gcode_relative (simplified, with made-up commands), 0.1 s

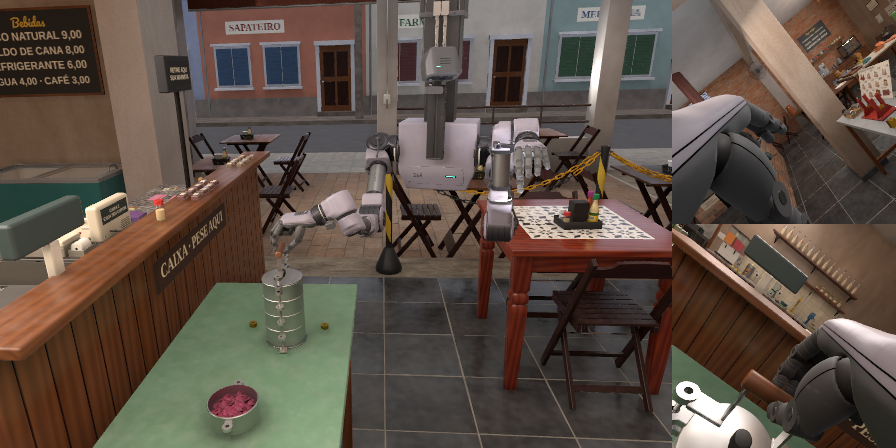R 675 -364 1086, 15 -43 -89, 29 -84 46, 13, tips 15 33 124, 22 61 125, 5 61 125, -12 42 56, -28 39 51. L 566 291 1299, 57 5 -82, -82 -2 -57, 96, tips 15 12 123, 26 -105 124, 5 -106 125, -16 -106 122, -40 -102 103. Base. Camera 1883 248 1601, -89 -32 -31, -33 94 -3

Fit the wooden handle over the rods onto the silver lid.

T1 G91 G1 X-0.3 Y-0.1 Z-2.8 A-0.2 B0.1 C-0.1 S0.0
